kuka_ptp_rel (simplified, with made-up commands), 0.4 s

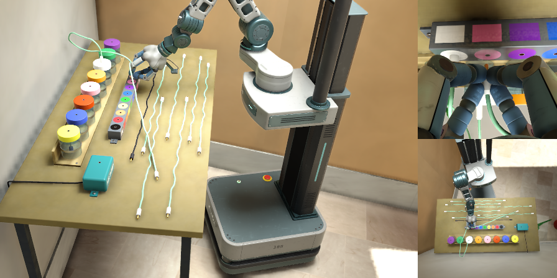R joints 77 -80 27 129 16 -19 -23, 572 -226 82, 67 -23 -70, 70 50 51, 12, tips 0 -13 155, 11 0 154, 0 18 157, -18 0 157. Torso joints 582. Base. Camera 729 1456 1049, -22 -76 -61, -97 23 6

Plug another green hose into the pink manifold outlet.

PTP_REL {A1 0.64, A2 1.43, A3 1.31, A4 -0.75, A5 -3.44, A6 -0.38, A7 -0.89}
GRIP(0.0)
SET_thumb({thumb_x 0.0, thumb_y 1.1, thumb_z -0.7})
SET_index({index_x -1.0, index_y 0.0, index_z -0.4})
